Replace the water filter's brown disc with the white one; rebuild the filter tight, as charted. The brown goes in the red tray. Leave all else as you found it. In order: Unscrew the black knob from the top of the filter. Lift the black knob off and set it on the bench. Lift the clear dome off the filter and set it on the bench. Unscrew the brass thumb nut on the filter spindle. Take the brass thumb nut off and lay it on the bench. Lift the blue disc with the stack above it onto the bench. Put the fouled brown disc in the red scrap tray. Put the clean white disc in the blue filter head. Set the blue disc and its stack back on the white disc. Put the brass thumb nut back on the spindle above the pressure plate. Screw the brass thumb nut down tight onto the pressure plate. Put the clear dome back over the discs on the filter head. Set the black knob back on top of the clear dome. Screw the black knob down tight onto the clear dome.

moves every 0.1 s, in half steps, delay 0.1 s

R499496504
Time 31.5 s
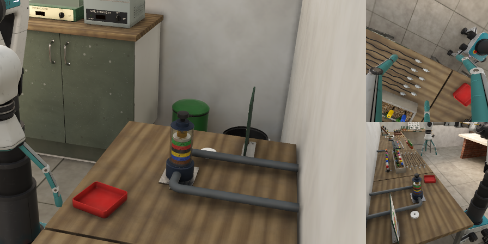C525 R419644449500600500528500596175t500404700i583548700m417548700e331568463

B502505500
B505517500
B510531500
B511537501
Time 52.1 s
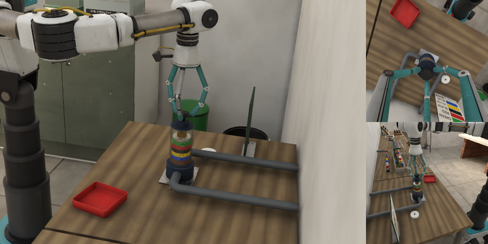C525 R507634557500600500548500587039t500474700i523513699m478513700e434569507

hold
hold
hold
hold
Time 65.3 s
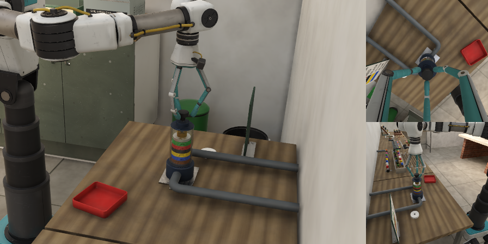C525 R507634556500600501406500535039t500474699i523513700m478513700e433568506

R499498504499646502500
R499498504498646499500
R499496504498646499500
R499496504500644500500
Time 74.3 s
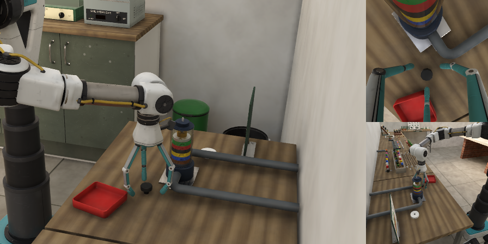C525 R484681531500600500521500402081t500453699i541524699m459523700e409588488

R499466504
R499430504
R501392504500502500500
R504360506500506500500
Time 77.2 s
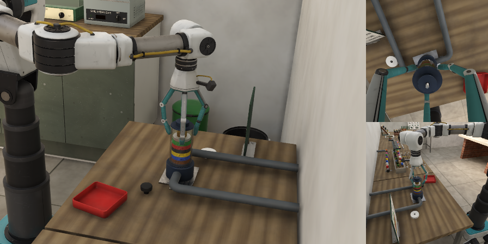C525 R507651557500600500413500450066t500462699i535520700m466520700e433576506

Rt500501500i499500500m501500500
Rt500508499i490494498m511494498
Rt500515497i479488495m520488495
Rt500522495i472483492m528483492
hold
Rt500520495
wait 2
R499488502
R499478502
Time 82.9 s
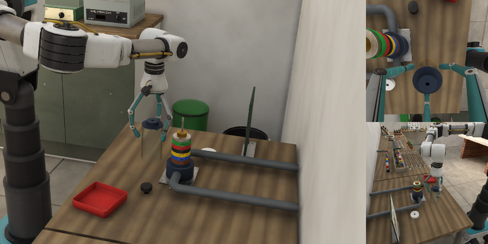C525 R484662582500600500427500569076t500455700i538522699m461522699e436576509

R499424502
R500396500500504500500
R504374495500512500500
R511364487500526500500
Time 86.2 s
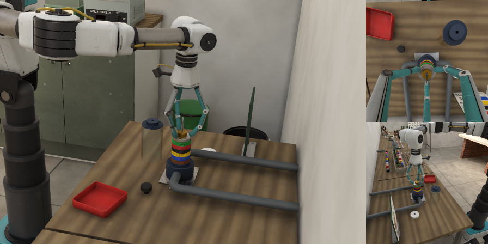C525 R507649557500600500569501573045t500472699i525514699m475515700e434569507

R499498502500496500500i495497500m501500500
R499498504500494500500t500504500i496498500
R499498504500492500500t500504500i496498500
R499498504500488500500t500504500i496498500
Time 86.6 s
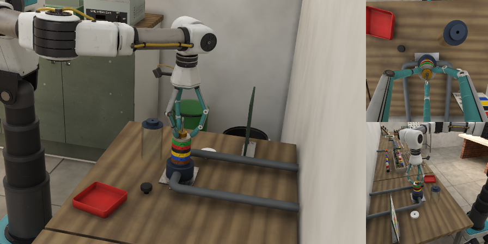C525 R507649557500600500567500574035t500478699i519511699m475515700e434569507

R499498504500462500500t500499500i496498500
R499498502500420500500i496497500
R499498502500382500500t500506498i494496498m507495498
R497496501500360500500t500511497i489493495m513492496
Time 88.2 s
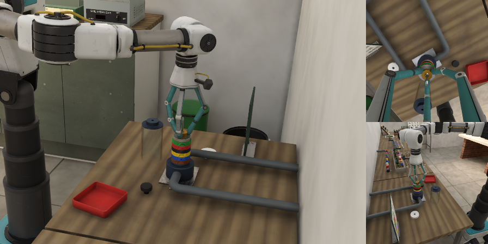C525 R507649556500600500414500449024t500482698i514511699m484510698e434571506

R499496504500348500500t500509498i490487495m508496498
R499496504501348498500
R499496504501346498500
R499496504500346500500t500511497i489486495m509495497e500498500
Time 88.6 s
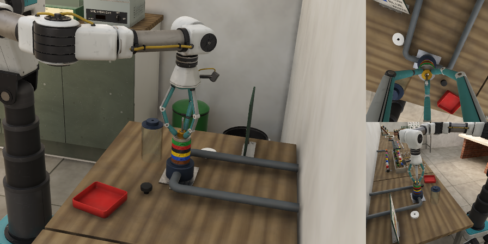C525 R507649556500600500482500402024t500481699i514510699m484511698e434571506

R499496504500346500500t500510497i490487495m508495497
R499496504500348500500
R499496504500348500500
R499496504500348500500
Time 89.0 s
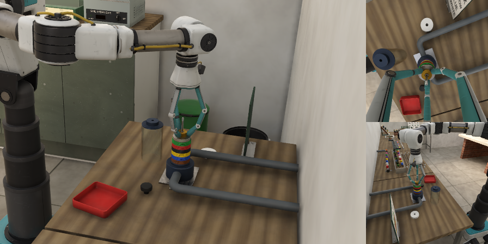C525 R507649557500600500563500423024t500481699i515510699m484510698e434571507

R499496504500348500500
R497496503500348500500
R497496503500372500500
R497496503500418500500
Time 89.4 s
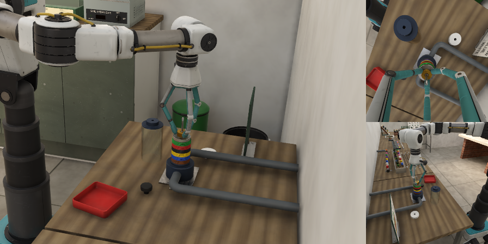C525 R507649557500600500600500506024t500481699i515510699m484510698e434572507

hold
hold
hold
hold
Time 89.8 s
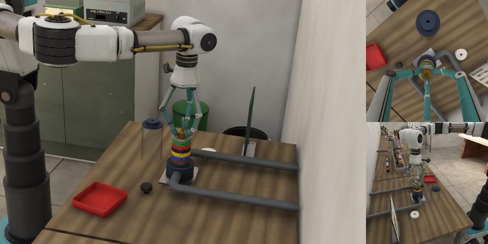C525 R507649557500600500597500523024t500481699i515510699m484510698e434572507

R499496502500504500500t500508498i492491497m505497498
R499496502500516500500t500503499i497497499m502499499
R497496501498556499500t500499500i501500500m499500500
R497496501498600499500t500499500i501501500m499501500e500494500
R499498504498634499500t500498500i501501500m498501500
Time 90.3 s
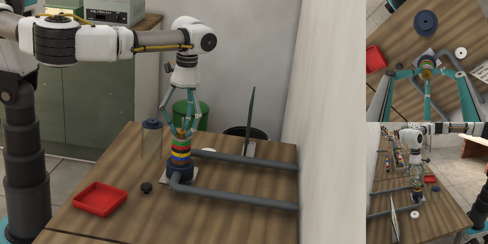C525 R507649557500600500600500506027t500480699i517510699m483511698e434572507

R499498504500648500500m498501500
R499498502500652500500
R497498501500654500500t500499500i503501500m499500501
R497498501500654500500t500499500
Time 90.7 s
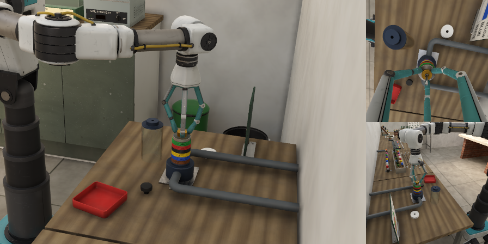C525 R507648557499600500565500424031t500478699i517511699m481512698e434571507

R497498503500654500500t500499500i503501500m499500501
R499498504500654500500t500499500e497498497
R499498502498654499500i501500500m499500501
R499496502498654499500
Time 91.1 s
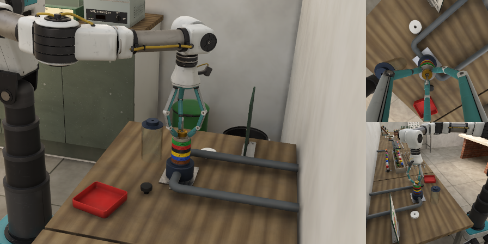C525 R507649557499600501494500400034t500477699i520512700m480512699e434571507

R499496504500654500500
R499496504500652500500
R499498504500652500500
R497498501500654500500e497494497
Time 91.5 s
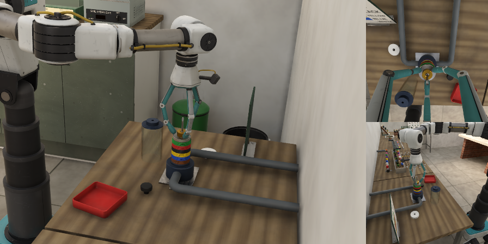C525 R507648557500600501420500440034t500476699i521512700m479512700e434571506

R497498501498654499500
R497498501498654499500
R499496504500654500500
R499498504500654500500
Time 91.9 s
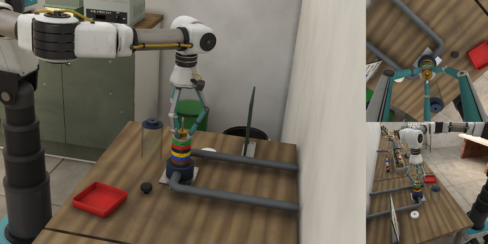C525 R507648557500600500403500523034t500476699i521512700m479512700e434569506

R499498504500654500500
R497498501500654500500
R499498504500654500500
R499498502500654500500
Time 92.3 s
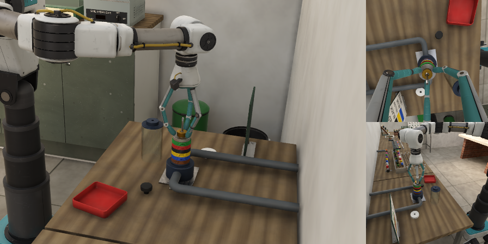C525 R507648557500600500455500589034t500476699i521512700m479512700e434569506

R499498502500652500500e503494503
R497498501500652500500
R497496503500646500500
R499496504500606500500
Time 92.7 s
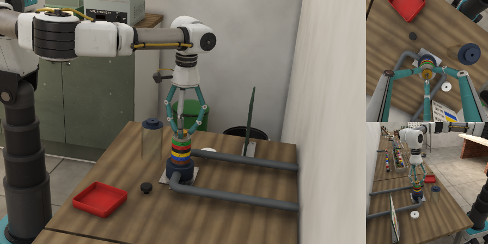C525 R507648556500600500548500588034t500476699i521512700m479512700e434568507

hold
R499498504500522500500
hold
hold
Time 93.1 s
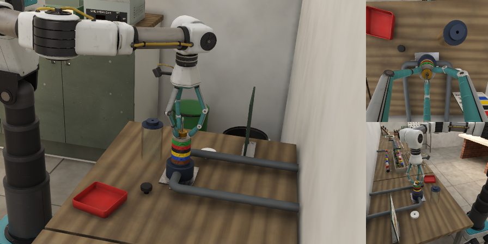C525 R507648557500600500569500572034t500476699i521512700m479512700e434568507

hold
R499498502500498500500t500504501i496497500m504497500
R499498502500494500500
R499498502500494500500t500504500i496497500m505497500
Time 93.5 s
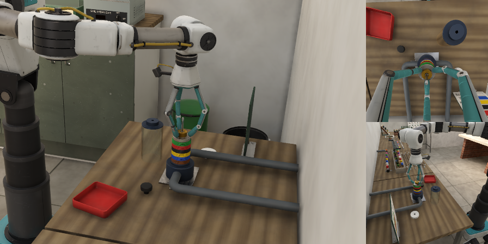C525 R507648557500600500568500573028t500479700i518510700m482510700e434568507

R499496504500486500500t500501500i495498500m505497500
R499496504500446500500t500504499i496498499m504498499
R497498503500402500500t500511497i489493496m511494496
R497498501500366500500t500515495i485490494m516493494
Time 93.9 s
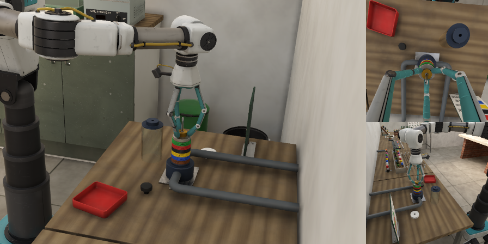C525 R507648557500600500540500592025t500480700i516510700m483508700e434569507

R497498501500352500500i486490494
R499496502500348500500t500512496i487489494
R499496504500348500500i487488494
R499496504498346499500e500500500
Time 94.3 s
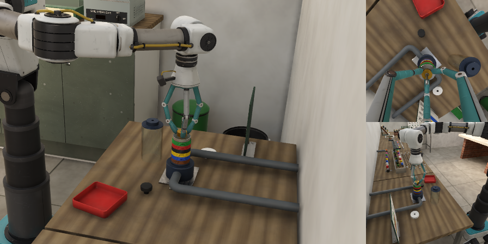C525 R507648557500600500457500590024t500481699i516511699m484509700e434570506

R499496502498346499500
R499496502500346500500
R499496502500346500500
R499496502500346500500
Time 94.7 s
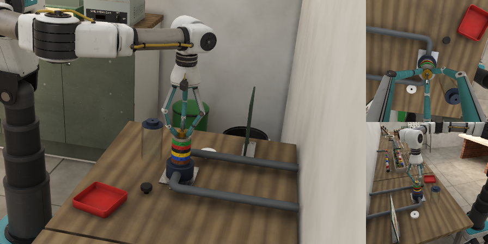C525 R507648557499600500407499536024t500481699i516511699m484509700e434570507

R499496502501346498500i487487494
R499496502501346498500
R499496502501346498500e497498497
R499496502500346500500t500513496i484486493m518491493
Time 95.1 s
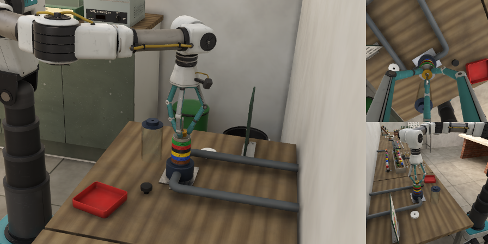C525 R507648557500600500413500451024t500482699i516510699m484509700e434571506

R499496502500346500500t500514496i483485492m520490492
R499496504500346500500t500516495i481484491m522489491
R499496504501346498500t500513496i484486493m519491493
R499496504501346498500t500515495i482485492m521490491
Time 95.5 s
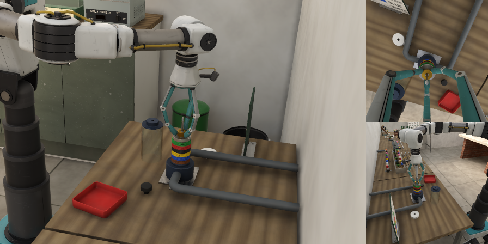C525 R507648557500600500481500402024t500482699i516509699m484509699e434570506

R499496504500346500500t500516495i481485491m522489491
R499496504500346500500
R499496504500348500500
R499496504500348500500t500514496i483486493m520491493
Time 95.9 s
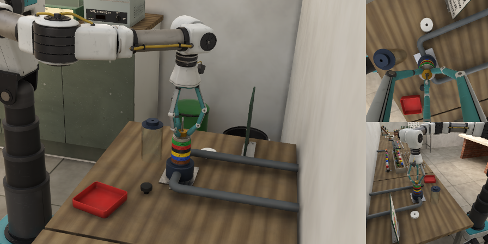C525 R507648556500600500571500429024t500481699i516509699m484509699e434571506

R499496504500346500500t500516495i481485491m522490491
R499496504500346500500e500498500
R499496504500354500500
R499496504500394500500
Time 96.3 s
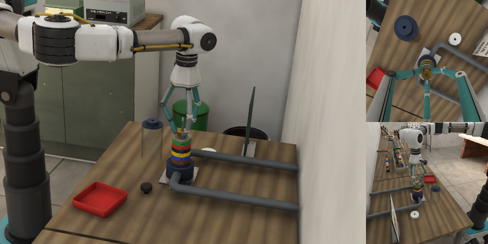C525 R507648556500600500600500506024t500481699i516509699m484509699e434571506

hold
R499496504500478500500
hold
hold
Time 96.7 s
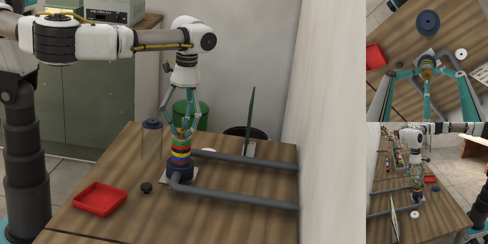C525 R507648556500600500597500522024t500481699i516509699m485509699e434571507

hold
R499496504500504500500t500508498i490493496m511495496
R499496504500516500500t500501500i500500501m500500501
R499496504500556500500t500499500i501500500m499500500
R497496503500600500500t500499500i501500500m499501500
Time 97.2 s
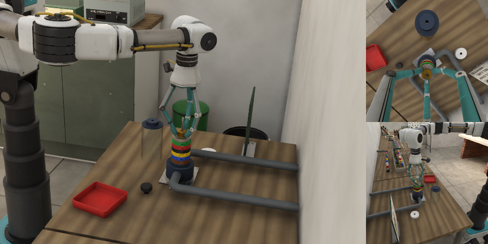C525 R507648557500600500599500513027t500479700i518510700m483510700e434571507

R497498503500634500500t500498499i502501499m499501499
R497498503500648500500t500498500m498501500
R497498501500652500500t500498500i502502500m498500500
R499498502500652500500e500496500
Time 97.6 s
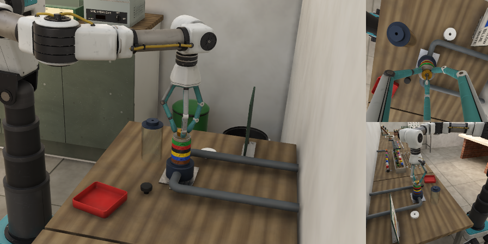C525 R507648557500600501572501431032t500477699i519511699m481511700e434571506

R499498502500654500500i501501500m499501500
R499498502500654500500t500499500m499501500
R497498503500654500500
R497498501500654500500
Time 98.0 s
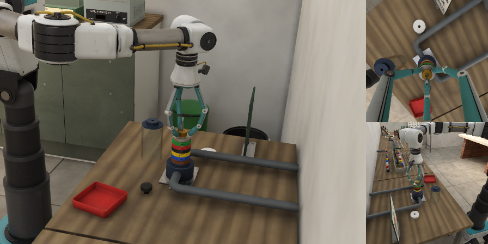C525 R507648557500600501505501400034t500476699i520512699m480512700e433570506

R499498502500654500500
R499498504499654502500
R499498504499654502500e503496503
R499498504500652500500
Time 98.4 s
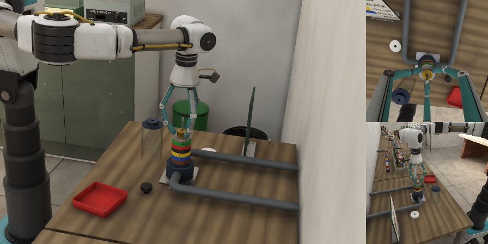C525 R507648557500600501420500441034t500476699i520512699m480512700e434571506

R499496502498652499500
R497496501498654499500
R497496501500654500500
R497498503500654500500
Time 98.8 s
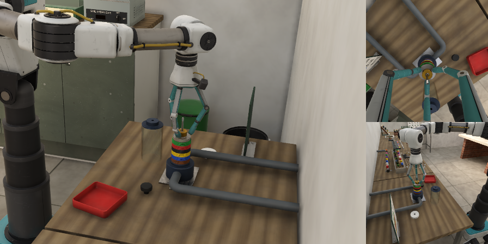C525 R507648557500600500401500512034t500476699i520512699m480512700e434570506

R499498504500654500500
R499498504500654500500e500496500
R499496504500654500500
R499496502500652500500
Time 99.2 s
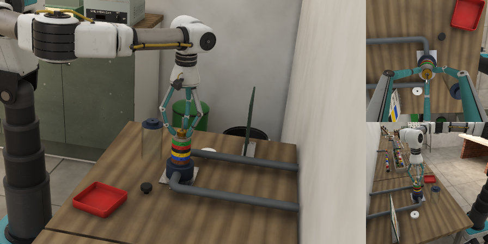C525 R507648557500600500446500584034t500476699i520512699m480512700e434569506

R497496501500652500500
R497498501500654500500
R499498504500654500500
R499498504500646500500
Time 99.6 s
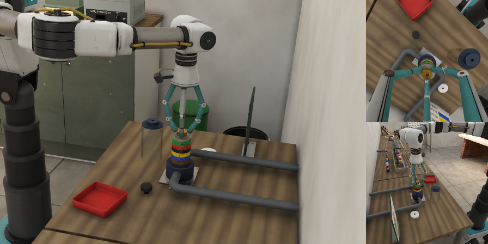C525 R507648557500600500539500592034t500476699i520512699m480512700e434569506

R499498504500606500500e503496503
hold
hold
hold
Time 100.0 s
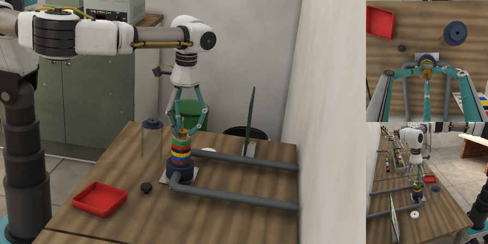C525 R507648557500600500568500573034t500476699i520512699m480512700e434568507

hold
R499498502500500500500
Rt500505500i497498500m505497500
R497498501500498500500
R497498501500494500500i497498500
R497498503500492500500t500499500i497498501m501500500
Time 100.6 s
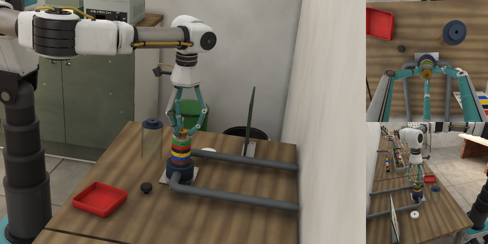C525 R507648557500600500568500573027t500480700i518510699m483510700e434568507

R499498504500468500500t500499500i496498501
R499498504500424500500t500504499i497499499m505497498
R499498502500382500500t500510497i490494496m512493496
R497498501500358500500t500513496i487491494m516491494
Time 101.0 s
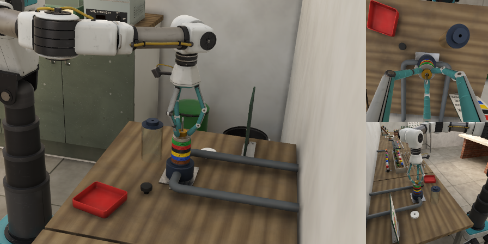C525 R507648557500600500548500588026t500480699i516510700m483509700e434569507

R497496501500350500500
R497496501500348500500
R499496502498346499500
R499496502498346499500m515492495
